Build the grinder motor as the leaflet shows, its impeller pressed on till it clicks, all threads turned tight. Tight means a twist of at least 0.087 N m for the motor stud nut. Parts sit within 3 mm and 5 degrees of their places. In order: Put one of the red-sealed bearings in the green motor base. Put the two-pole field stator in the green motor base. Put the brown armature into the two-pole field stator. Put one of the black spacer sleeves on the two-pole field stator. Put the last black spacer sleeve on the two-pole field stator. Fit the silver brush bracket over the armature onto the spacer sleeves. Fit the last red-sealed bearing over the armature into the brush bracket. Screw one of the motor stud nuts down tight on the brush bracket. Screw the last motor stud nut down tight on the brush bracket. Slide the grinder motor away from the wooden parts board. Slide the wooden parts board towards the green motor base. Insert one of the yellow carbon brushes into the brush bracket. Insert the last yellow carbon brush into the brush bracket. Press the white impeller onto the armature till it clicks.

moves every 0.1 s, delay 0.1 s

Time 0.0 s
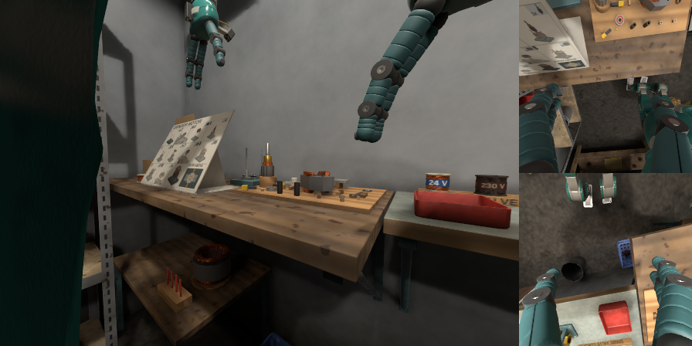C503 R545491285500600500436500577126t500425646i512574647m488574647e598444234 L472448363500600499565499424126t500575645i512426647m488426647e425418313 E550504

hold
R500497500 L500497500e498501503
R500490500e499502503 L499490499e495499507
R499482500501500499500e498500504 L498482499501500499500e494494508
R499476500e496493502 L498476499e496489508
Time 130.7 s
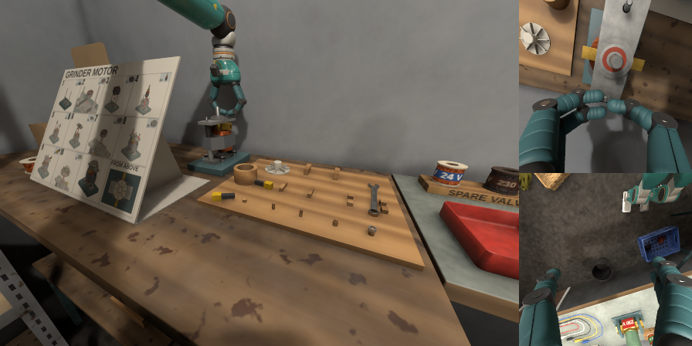C523 R602501199500600500429500571126t500425646i512574647m488574647e593443125 L481515400500600500411500546001t500510630i512489631m488495629e444447335 E544523

L501500500500510500500t500499499i500502499m500501500
L499500501500466500500t500501500i500499500m500498501e502496499
L498500501500445500500t500503500i500498500m500496501
L497500500500441500500t500504501i500496501m500495501
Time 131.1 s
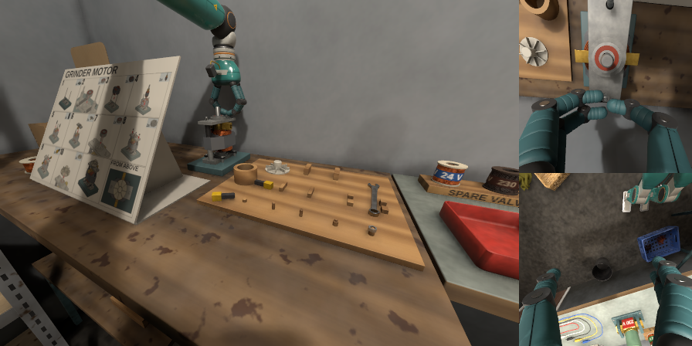C523 R602501199500600500429500571126t500425646i512574647m488574647e593443125 L480514400500600500400500509004t500512630i512488631m488493630e445446335 E544523

L497500499500440500500i500497501
L497500499499449500500t500494499i500506499m500504500
L499500500500491500500t500493499i500507499m500504501
L502500501500535500500m500504500
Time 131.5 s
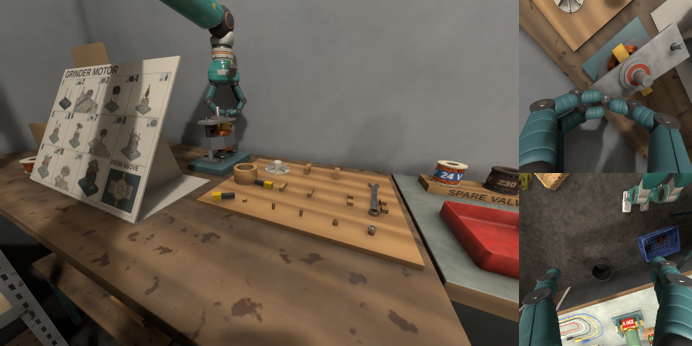C523 R602501199500600500429500571126t500425646i512574647m488574647e593443125 L479514400500600500407500463002t500510630i512489632m488494630e444445335 E544523

L503500501500555500500t500499499i500502499m500499500e503502501
L503501500500559500500t500497497i500504497m500500499
L503501499501560500500t500495496i500505496m500502498
L502500499501551500500t500496497i500504497
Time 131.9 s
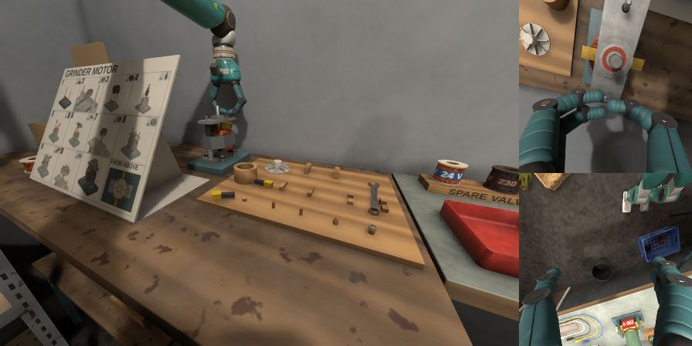C523 R602500199500600500429500571126t500425646i512574647m488574647e593443125 L481514400500600500412500547001t500510630i512489632m488495630e444446335 E544523

L500500500500509500500t500499499i500502499m500501500
L499500501499464500500t500501500i500500501m500498501
L498500501500444500500t500503500i500498500m500496501
L497500500500441500500t500504500i500496500m500495501e501494498
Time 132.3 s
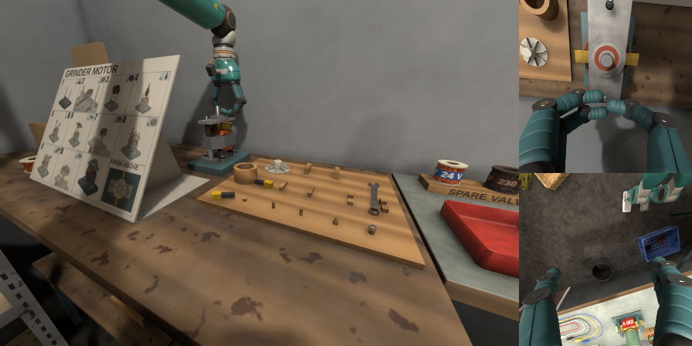C523 R602501199500600500429500571126t500425646i512574647m488574647e593443125 L480514400500600500402500520002t500511630i512489632m488494630e444446335 E544523

L497500499500441500500i500497500
L498500499500449500500t500494500i500506499m500503501
L500502500499491500500t500494500i500507499
L502500501500535500500t500494500m500504500
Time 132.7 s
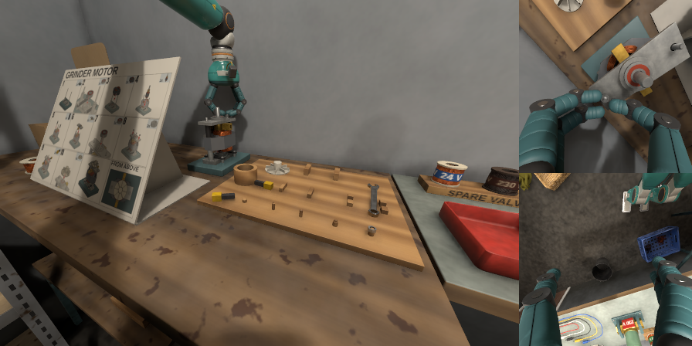C523 R602501199500600500429500571126t500425646i512574647m488574647e593443125 L479515400500600500407500463002t500510631i512490632m488494631e445445335 E544523

L503500501500555500500t500499498i500502498m500500499
L503500500500560500500t500497497i500503497m500501499
L503500500501559500500t500495496i500505496m500502498
L502500499501551500500t500495497i500504497
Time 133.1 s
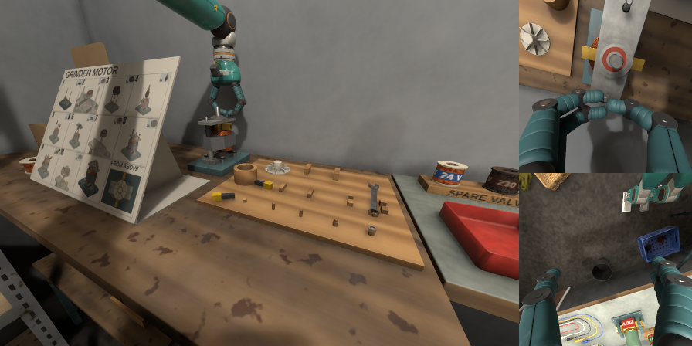C523 R602501199500600500429500571126t500425646i512574647m488574647e593443125 L481515400500600500411500546001t500510630i512489632m488496630e444447335 E544523

L500500500500510500500t500499500i500502500m500500499
L499500501499465500500t500501500i500499500m500498501e504497499
L498500501499444500500t500503500i500498500m500496501
L498500500500440500500t500505500i500496500m500495501
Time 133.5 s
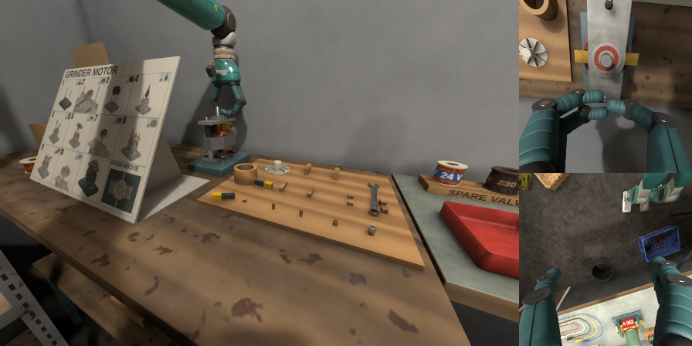C523 R602501199500600500429500571126t500425646i512574647m488574647e593443125 L480514400500600500400500508003t500512630i512488632m488494630e445446335 E544523

L497500499500441500500t500503500i500498500m500494501
L497500499500450500500t500494499i500506499m500502501
L499500500500491500500t500493499i500506499
L502500501500534500500i500506499m500505500
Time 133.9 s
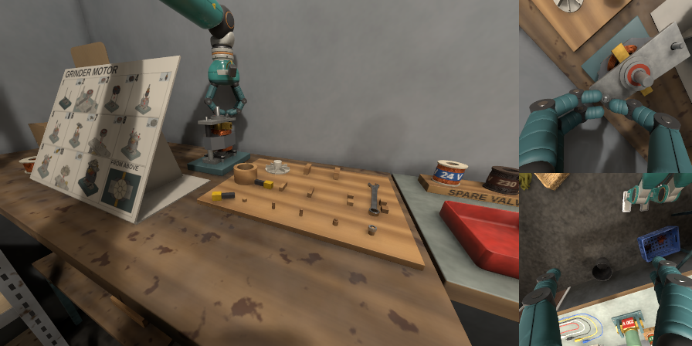C523 R602501199500600500429500571126t500425646i512574647m488574647e593443125 L479514400500600500407500463002t500510630i512489632m488493631e444445335 E544523

L503501501500555500500t500499499i500502499m500500499e503503501
L503501500500559500500t500497497i500504497m500500498
L503501500500559500500t500495496i500505496m500501498
L502500499500555500500i500506496m500503498
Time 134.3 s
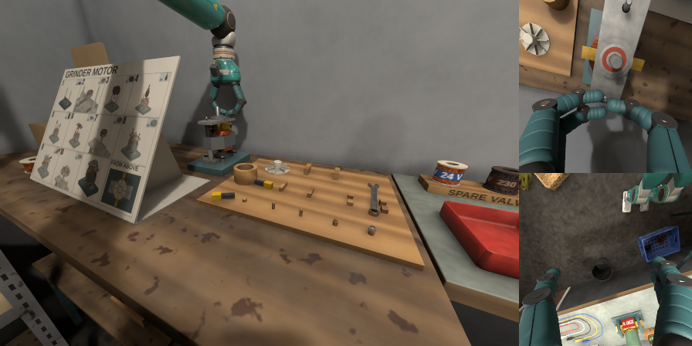C523 R602501199500600500429500571126t500425646i512574647m488574647e593443125 L481515400500600500411500546001t500510630i512489631m488495629e445447335 E544523

L502500499501535500500i500506497
hold
L500500500500502500500
hold
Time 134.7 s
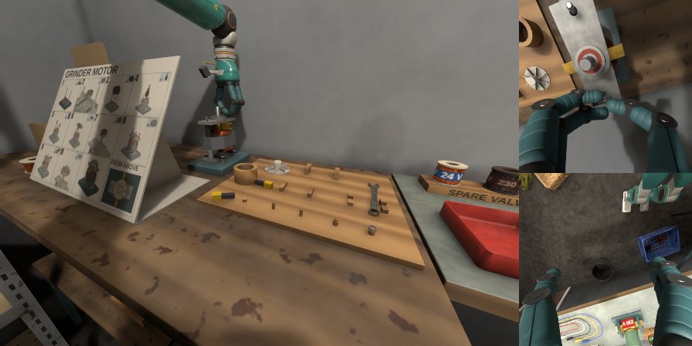C523 R602501199500600500429500571126t500425646i512574647m488574647e593443125 L481515400500600500430500571000t500510630i512489631m488497628e444447335 E544523

hold
L499500501500475500500t500496498i500505498
L498500501500450500500t500499499i500502499
L498500501500441500500t500501500i500499500m500499500e502495499
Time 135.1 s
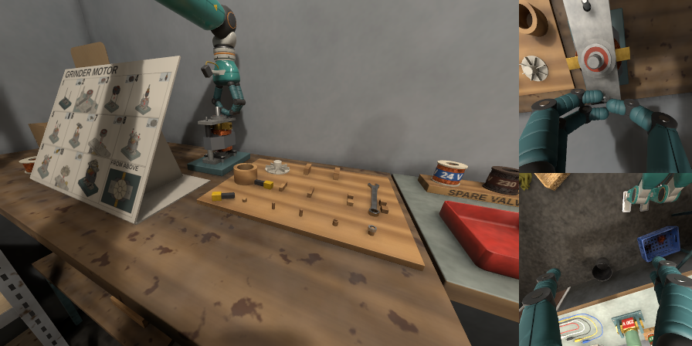C523 R602501199500600500429500571126t500425646i512574647m488574647e593443125 L480515400500600500409500541000t500510630i512489631m488497628e444447335 E544523

L498500500500441500500t500503500i500498500m500497500
L498500500500440500500t500504500i500496500m500496500
L498500499500448499500t500499499i500505499m500499502
L499500499500491500500t500499499
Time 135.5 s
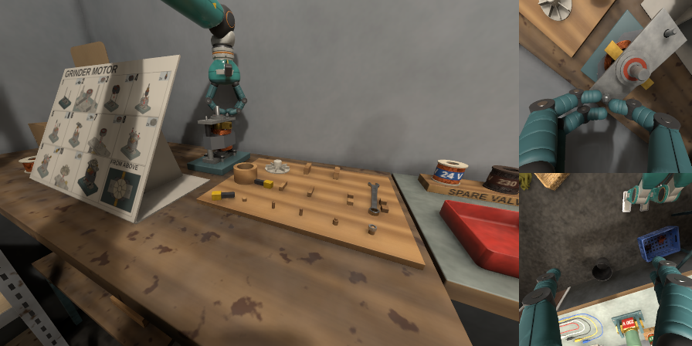C523 R602501199500600500429500571126t500425646i512574647m488574647e593443125 L479514400500600500409500458003t500512629i512489631m488495629e444445335 E544523

L501500501500535500500t500499500
L502500501500555500500t500499500i500501499m500499501
L502500500500559500500t500496498i500501498m500500499e502502501
L502500500500559500500t500495497i500503497m500501498
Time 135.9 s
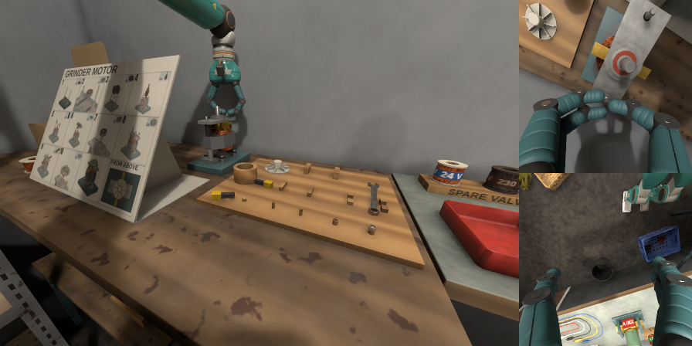C523 R602501199500600500429500571126t500425646i512574647m488574647e593443125 L480514400500600500407500536002t500511629i512490631m488495630e444446335 E544523

L502500500501551500500t500495497m500502498
L500501500500510500500t500497498i500503498m500499500
L498500501500464500500t500501500i500501499m500495502
L498500501500444500500t500503501i500499500m500492502
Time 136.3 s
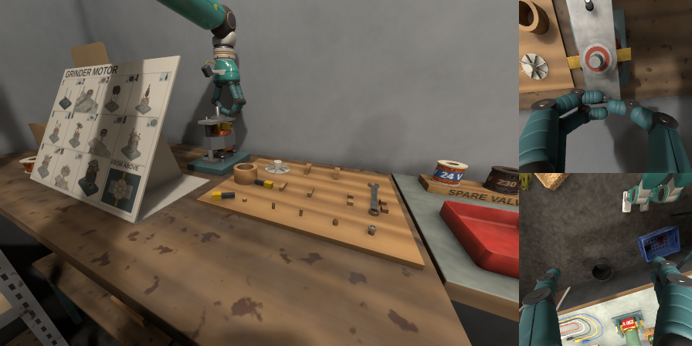C523 R602501199500600500429500571126t500425646i512574647m488574647e593443125 L480514400500600500409500541001t500510629i512489631m488495629e444447335 E544523

L498500500500441500500
L497501499499441500500i500499500e502494498
L498500499499450500500t500495500i500505500m500504500
L500499500500491500500
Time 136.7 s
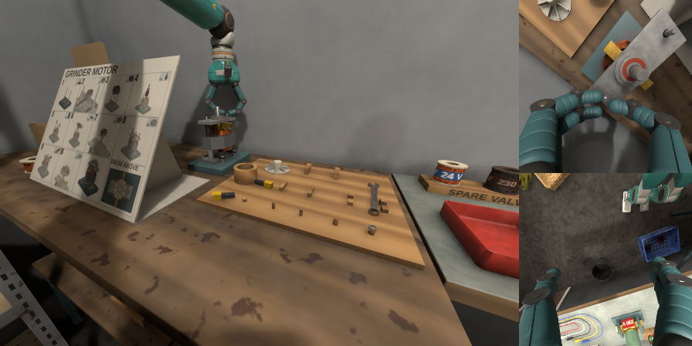C523 R602501199500600500429500571126t500425646i512574647m488574647e593443125 L479514400500600500409500459006t500512630i512489631m488489631e445445335 E544523

L502500501501535500500t500495500i500505500
L502501501500555500500t500499499i500502499
L503501500500559500500t500498497i500504497m500500499
L503501500500559500500t500496496i500505496m500501498
